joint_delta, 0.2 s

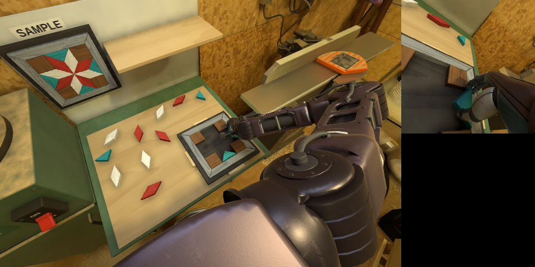R joints 41 77 -91 113 8 -54 107, 369 -362 52, -1 0 -100, 87 -49 0, 43, tips 12 23 106, 21 78 105, 3 79 106, -8 34 55, -18 33 50. Torso joints 709. Base. Head -32 58. Camera 109 -40 676, 45 -28 -85, -53 -85 0

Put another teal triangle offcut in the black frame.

R509515506523515491486531t500478498i499509500m501511500r500500500l500500500 B500500500
